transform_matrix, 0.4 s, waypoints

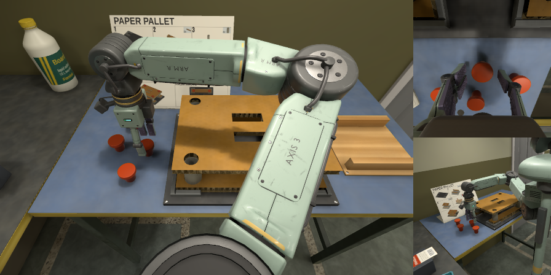R 604 175 60, 0 0 -100, -100 1 0, 63. Base. Head 0 49. Camera 234 0 495, 66 0 -75, 0 -100 0
matrix: -0.010 -1.000 -0.002 0.604 -1.000 0.010 -0.003 0.175 0.003 0.002 -1.000 0.060; gripper: 0.063
base: 0.000 0.000 0.000
head: 0.000 0.850

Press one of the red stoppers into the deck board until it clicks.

matrix: -0.008 -1.000 0.001 0.603 -1.000 0.008 0.003 0.175 -0.003 -0.001 -1.000 0.055; gripper: 0.037
head: 0.002 0.849
